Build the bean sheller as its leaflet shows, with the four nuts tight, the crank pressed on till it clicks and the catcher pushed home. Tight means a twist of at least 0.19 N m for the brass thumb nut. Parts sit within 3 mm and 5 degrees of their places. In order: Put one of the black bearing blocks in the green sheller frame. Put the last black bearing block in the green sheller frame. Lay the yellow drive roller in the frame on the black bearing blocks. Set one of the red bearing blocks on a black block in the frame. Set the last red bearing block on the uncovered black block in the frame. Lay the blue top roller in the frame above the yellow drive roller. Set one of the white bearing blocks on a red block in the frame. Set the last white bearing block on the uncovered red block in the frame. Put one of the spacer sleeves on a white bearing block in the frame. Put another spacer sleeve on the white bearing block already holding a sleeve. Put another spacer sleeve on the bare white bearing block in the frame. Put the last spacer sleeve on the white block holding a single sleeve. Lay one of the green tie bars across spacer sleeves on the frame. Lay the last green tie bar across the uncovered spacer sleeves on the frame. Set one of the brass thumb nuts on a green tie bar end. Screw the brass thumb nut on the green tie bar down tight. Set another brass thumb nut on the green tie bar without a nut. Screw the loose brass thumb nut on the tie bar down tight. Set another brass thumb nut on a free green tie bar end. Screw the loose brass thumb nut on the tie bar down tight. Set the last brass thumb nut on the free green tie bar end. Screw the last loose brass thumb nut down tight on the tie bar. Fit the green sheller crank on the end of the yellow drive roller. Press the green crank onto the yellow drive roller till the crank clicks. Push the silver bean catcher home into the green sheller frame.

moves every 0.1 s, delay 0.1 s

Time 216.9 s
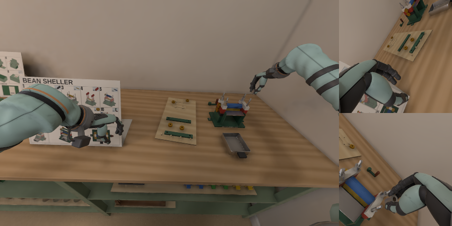C539 R607561378500600499500501600010t513527605i520549605m505551605e617542286 L455577314500600500456500410030t512482605i520439605m505439605e384559260

hold
hold
hold
hold
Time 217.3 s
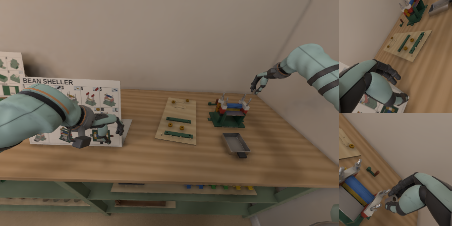C539 R608561378500600500500500600010t513527605i520549605m505551605e617541286 L456576314500600500456500410030t512482605i520439605m505439605e383559261

R499501498
R500503496
hold
R500499497
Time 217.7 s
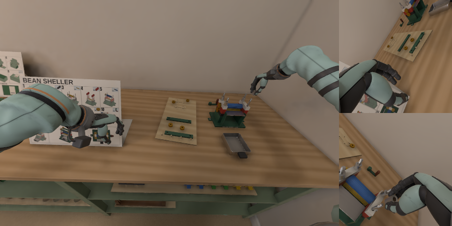C539 R608563377500600500500500600010t513527605i520549605m505551605e618542284 L456576314500600500456500410030t512482605i520439605m505439605e383559261

hold
hold
R499499499
R499501498501501500500
R499506498
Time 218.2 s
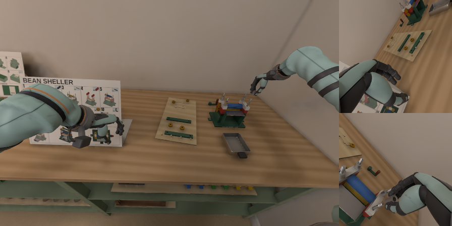C539 R608563377500600500501500600010t513527605i520549605m505551605e618542284 L456576314500600500456500410030t512482605i520439605m505439605e383559261

R500511498
R499510499
R499507499
R499503498
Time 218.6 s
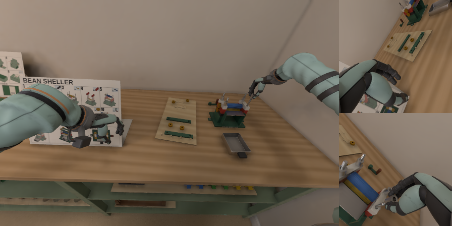C539 R608568377500600500501500600010t513527605i520549605m505551605e619543283 L456576314500600500456500410030t512482605i520439605m505439605e383559261

hold
hold
hold
R499501499
R499503499500499501500
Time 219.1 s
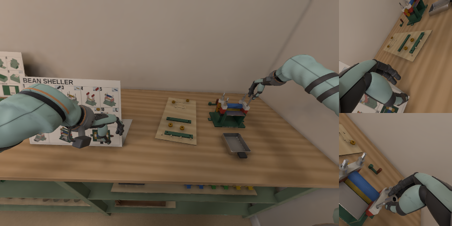C539 R608569377500600500501500600010t513527605i520549605m505551605e619543283 L456576314500600500456500410030t512482605i520439605m505439605e383559261

R499504498
R500505498
R500505498
R499504498
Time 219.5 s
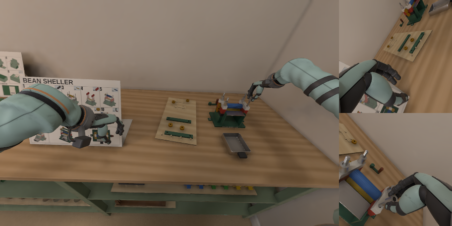C539 R608572377499600500500500600010t513527605i520549605m505551605e620544282 L456576314500600500456500410030t512482605i520439605m505439605e383559261

hold
R499499499
hold
hold
R499506498
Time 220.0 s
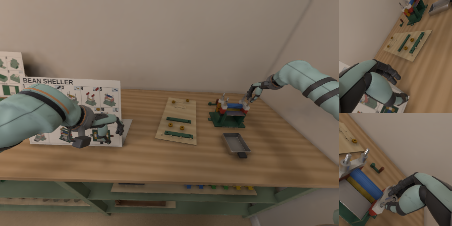C539 R608573377499600500500500600010t513527605i520549605m505551605e620544282 L456576314500600500456500410030t512482605i520439605m505439605e383559261

R499514498
R500514498
R500510498
R499505498
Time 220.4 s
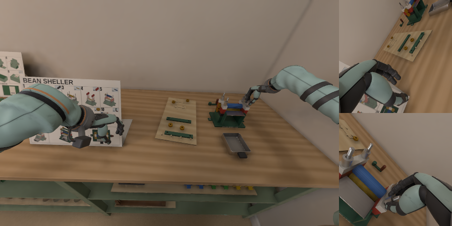C539 R608578377499600500500500600010t513527605i520549605m505551605e621546281 L456576314500600500456500410030t512482605i520439605m505439605e383559261

hold
hold
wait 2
R500499499
R500499500
